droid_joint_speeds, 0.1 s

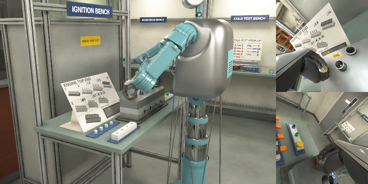R joints 82 23 -110 82 102 -97 -149, 373 -187 152, 0 0 -100, -88 -48 0, 19, tips 15 29 125, 24 63 125, 7 64 125. L joints 31 39 -62 126 6 -103 88, 375 183 153, 0 0 -100, -91 -42 0, 20, tips 15 -28 124, 24 -63 126, 6 -62 125. Torso joints 450. Base. Camera -383 1492 572, 46 -85 -25, -88 -47 0

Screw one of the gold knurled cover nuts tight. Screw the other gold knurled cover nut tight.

[-0.15, 0.40, 0.25, -0.16, 0.57, 0.49, 1.16, 0.96, 0.000, 0.000, 0.000, 0.000, 0.000, 0.000, 0.000, 0.000, 0.000, 0.17, 0.76, -0.15, 0.10, 0.61, 1.69, -1.38, 0.95, 0.001, -0.010, -0.007, -0.003, 0.007, -0.010, 0.000, 0.000, 0.000, 0.001, 0.000, 0.000, 0.00]
